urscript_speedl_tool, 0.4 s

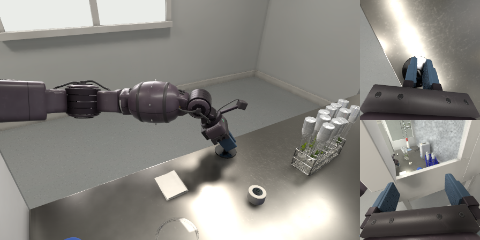R -568 119 61, 98 7 20, 20 -4 -98, 94. L 168 453 593, 60 80 -6, -9 0 -100, 15. Camera 487, 1 53 85, 100 -2 0

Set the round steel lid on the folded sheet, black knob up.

speedl(in_tool([0.000, 0.000, 0.000, 0.00, 0.00, 0.00]), a=5) # right
rq_move(0) # right
speedl(in_tool([0.017, 0.021, -0.056, 0.00, 0.00, 0.00]), a=5) # left
rq_move(254) # left
